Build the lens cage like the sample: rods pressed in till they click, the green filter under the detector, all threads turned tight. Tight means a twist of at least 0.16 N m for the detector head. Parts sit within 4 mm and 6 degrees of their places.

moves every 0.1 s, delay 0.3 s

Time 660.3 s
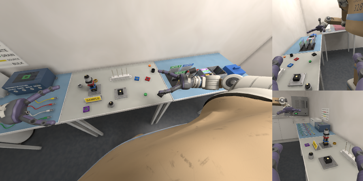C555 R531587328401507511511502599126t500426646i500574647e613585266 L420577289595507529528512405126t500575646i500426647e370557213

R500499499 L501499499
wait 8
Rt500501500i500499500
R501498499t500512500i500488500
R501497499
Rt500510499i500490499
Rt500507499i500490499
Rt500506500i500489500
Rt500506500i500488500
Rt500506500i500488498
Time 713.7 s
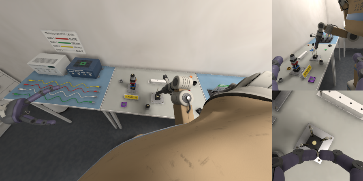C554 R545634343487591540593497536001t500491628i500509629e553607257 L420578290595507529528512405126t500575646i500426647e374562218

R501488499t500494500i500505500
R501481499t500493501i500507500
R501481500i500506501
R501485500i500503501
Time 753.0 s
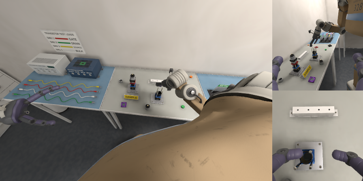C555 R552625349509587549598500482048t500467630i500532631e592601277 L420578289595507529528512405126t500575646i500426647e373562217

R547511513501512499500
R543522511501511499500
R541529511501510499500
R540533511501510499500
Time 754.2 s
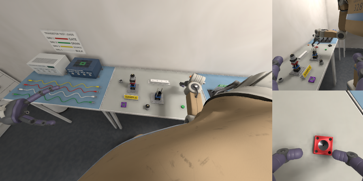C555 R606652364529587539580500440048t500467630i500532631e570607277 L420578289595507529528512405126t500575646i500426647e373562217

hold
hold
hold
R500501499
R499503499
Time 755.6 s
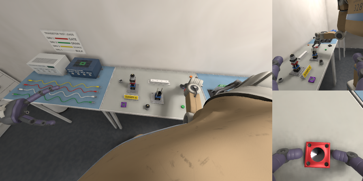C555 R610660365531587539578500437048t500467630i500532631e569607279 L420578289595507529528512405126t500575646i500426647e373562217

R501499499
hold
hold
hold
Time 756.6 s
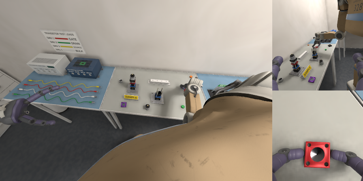C555 R610660365531587539578500437043t500470630i500529630e569607279 L420578289595507529528512405126t500575646i500426647e373562217

Rt500501499i500495499
Rt500503498i500492497
hold
Rt500504499i500492498
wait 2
R500495499
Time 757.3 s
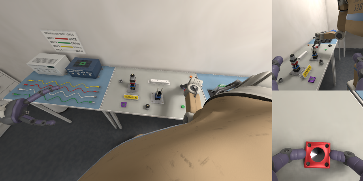C555 R610661365531587539578500437038t500473629i500527630e569607279 L420578289595507529528512405126t500575646i500426647e373562217

R500489499
R498480499i500494499
R493474498501499500500t500503499i500497499
R484469495500496500500t500502499i500498499
R477466492500494500500i500496499
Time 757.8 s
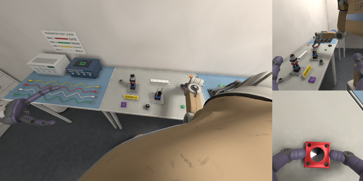C555 R610658365531587539578500437038t500472630i500526630e569607279 L420577289595507529528512405126t500575646i500426647e373562217

R473465492500493500500t500503499i500495498
R470467491500492500500i500494498
R467469490500491500500t500504499
R464470489500491501500i500493498e525492498
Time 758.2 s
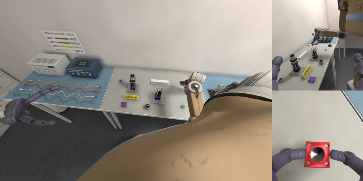C555 R602644363529586541582500442038t500472630i500527630e573607275 L420578289595507529528512405126t500575646i500426647e373562217

R459471488499490501500e522492502
R456475487499489500500t500505498i500492497e518492506
R454482487500488501500e513493508
R452488486500487501500e507495509
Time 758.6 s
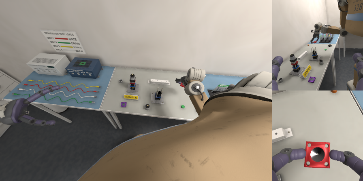C555 R586631359523586545589500454038t500473630i500527630e585604271 L420577289595507529528512405126t500575646i500426647e373562217

R451494485500487501500
R451499486500488501500
R453503486499488501500
R459504488499489501500
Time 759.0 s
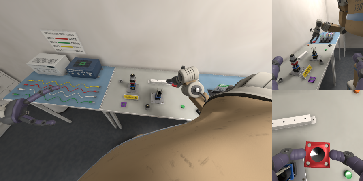C555 R566625353516586548595499470037t500473630i500527630e593600274 L420578289595507529528512405126t500575646i500426647e373562217

R469504491500492501500
R479502494500494501500
R490501497
Rt500504499i500494498
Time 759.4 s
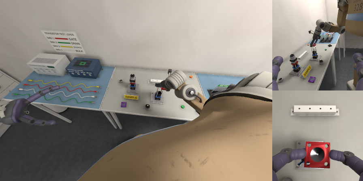C555 R547626347508587549599499486037t500473630i500527630e593599279 L420578289595507529528512405126t500575646i500426647e373562217

R500499499t500503499i500496499
Rt500502499i500497499
hold
R500500500
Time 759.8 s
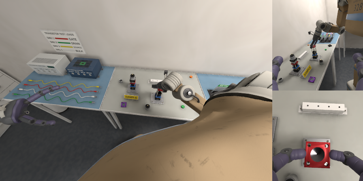C555 R543627346505587550599500490038t500473630i500527630e592600281 L420578289595507529528512405126t500575646i500426647e373562217

R499501500
R500502499
R501504499
R501506499
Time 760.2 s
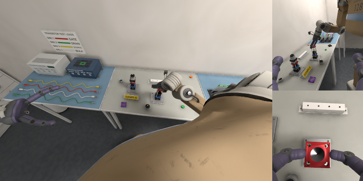C555 R542627347505587549599500490038t500472630i500527630e592600281 L420578289595507529528512405126t500575646i500426647e373562217

R501507499
R501513499
R500518499
R500517499
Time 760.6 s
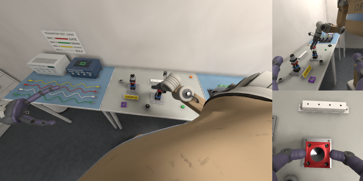C555 R542630347505587550599500490038t500472630i500527630e592599281 L420578289595507529528512405126t500575646i500426647e373562217

R501513499i500496499
R501509499
R501506499
R500503499t500502500
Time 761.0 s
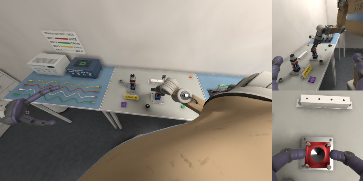C555 R542637347505587549599500490038t500473630i500527630e595598280 L420578289595507529528512405126t500575646i500426647e373562217

hold
hold
hold
R501498499t500501500i500498500
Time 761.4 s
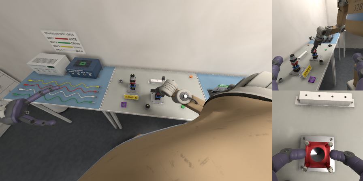C555 R542640347505587550599500490038t500472630i500527630e596598281 L420578289595507529528512405126t500575646i500426647e373562217

R501497499t500500499i500499500
R500495499t500498500i500502500
R499491499t500496500i500504500
R499484500i500504500
R498477501500499500500t500497500
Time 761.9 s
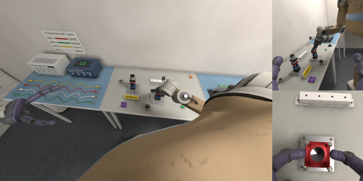C555 R542639346505587549599500490040t500472630i500528631e596598280 L420578289595507529528512405126t500575646i500426647e373562217

R497471501
R497469501
R498475501
R499483501
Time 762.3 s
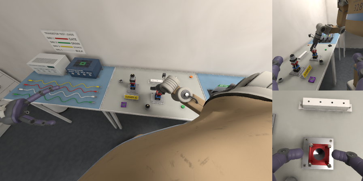C555 R541632347504587549600500491047t500468630i500531631e593599280 L420578289595507529528512405126t500575646i500426647e373562217

R500491500
hold
hold
hold
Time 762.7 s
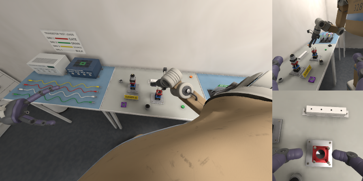C555 R540622348504587550600500491048t500467630i500532631e588601284 L420578289595507529528512405126t500575646i500426647e373562217

R501499500
R502499500 B500501500
R503499500 B501502500
R503499499 B501503500
R504499500 B501504500
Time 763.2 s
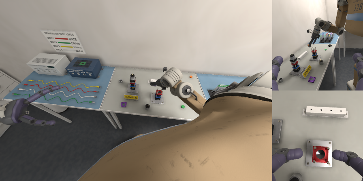C555 R540622348505587550600500491048t500467630i500532631e588601284 L420578289595507529528512405126t500575646i500426647e373562217

R505498500 B502504500
R506498500 B502505500
R508499501 B502507500
R508499500 B502508500
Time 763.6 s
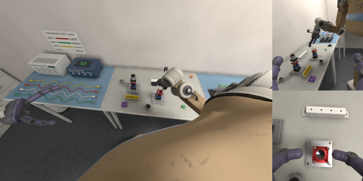C555 R541622348505587549600500491048t500467630i500532631e589601283 L420578289595507529528512405126t500575646i500426647e373562217

R508499500 B503508500
R510499501 B503508500
R511499501 B503509500
R511499501 B504511500
